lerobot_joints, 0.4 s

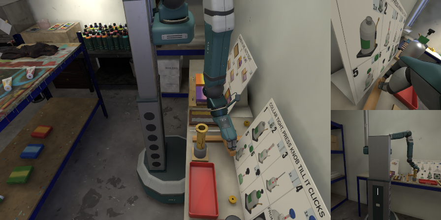R joints 69 69 110 -38 23, 269 -463 99, 25 1 -97, 5 -100 0, 2, tips 15 34 125, 16 58 126, 6 45 63. Torso joints 898. Base. Camera 56 -996 735, -5 77 -64, 100 2 -6
{"j1.pos": 68.8, "j2.pos": 68.7, "j3.pos": 109.5, "j4.pos": -37.9, "j5.pos": 23.1, "grip.pos": 3, "thumb_x.pos": 14.8, "thumb_y.pos": 34.2, "thumb_z.pos": 124.7, "index_x.pos": 15.8, "index_y.pos": 58.2, "index_z.pos": 125.8, "middle_x.pos": 6.5, "middle_y.pos": 45.0, "middle_z.pos": 63.4, "t1.pos": 897.9, "forward.pos": 0.0, "left.pos": 0.0, "turn_left.pos": 0.0}

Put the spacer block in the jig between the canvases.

{"j1.pos": 68.4, "j2.pos": 68.6, "j3.pos": 110.1, "j4.pos": -38.1, "j5.pos": 23.4, "grip.pos": 0, "thumb_x.pos": 15.6, "thumb_y.pos": 42.5, "thumb_z.pos": 122.3, "index_x.pos": 16.8, "index_y.pos": 51.9, "index_z.pos": 123.1, "middle_x.pos": 6.4, "middle_y.pos": 45.0, "middle_z.pos": 63.2, "t1.pos": 897.9, "forward.pos": 0.0, "left.pos": 0.0, "turn_left.pos": 0.0}
